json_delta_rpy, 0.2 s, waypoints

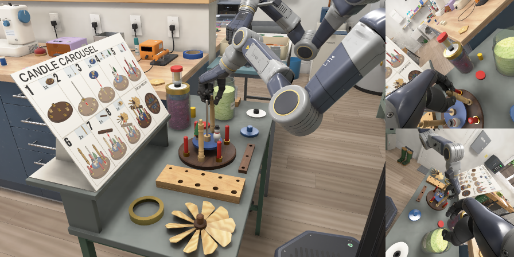R 453 -231 1083, 3 6 -100, 33 94 6, 33, tips 14 23 124, 24 71 125, 7 71 125, -10 40 66, -22 39 59. L 521 -27 967, 0 0 -100, -98 22 0, 9, tips 15 -35 124, 24 -59 125, 6 -59 125, -10 -43 56, -22 -42 51. Base. Camera 350 927 1380, 22 -85 -47, -97 -23 -2

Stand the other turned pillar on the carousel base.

{"right": {"position": {"x": -0.2, "y": 0.2, "z": 0.1}, "rotation": {"roll": -0.1, "pitch": 0.0, "yaw": 0.0}, "thumb": {"thumb_x": 0.2, "thumb_y": -0.6, "thumb_z": 0.1}, "index": {"index_x": 0.0, "index_y": -0.4, "index_z": 0.0}, "ring": {"ring_x": 0.0, "ring_y": 0.0, "ring_z": 0.1}, "little": {"little_x": 0.7, "little_y": 0.4, "little_z": -0.3}}, "left": {"position": {"x": -2.4, "y": 1.5, "z": -5.7}, "rotation": {"roll": -0.8, "pitch": -1.9, "yaw": 0.0}, "grip": 0.00, "thumb": {"thumb_x": 0.9, "thumb_y": -12.6, "thumb_z": -3.9}, "index": {"index_x": -1.6, "index_y": 7.7, "index_z": -2.8}, "middle": {"middle_x": 0.0, "middle_y": 5.5, "middle_z": -2.7}, "ring": {"ring_x": -0.2, "ring_y": -0.3, "ring_z": -0.2}, "little": {"little_x": 0.4, "little_y": 0.0, "little_z": 0.0}}, "base": {"forward": 0.1, "left": -0.1, "turn_left": 0.0}}
